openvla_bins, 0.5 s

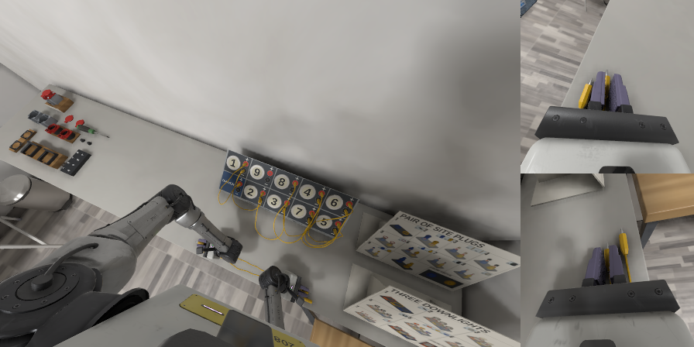R 183 497 763, 82 48 31, -38 86 -33, 11. L -268 322 831, -87 0 50, 20 -91 35, 11. Base. Head 20 69. Camera 913, 0 -36 -93

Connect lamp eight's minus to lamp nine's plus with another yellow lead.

122 85 97 157 92 126 0 151 94 91 120 167 139 0 128 128 128 128 128
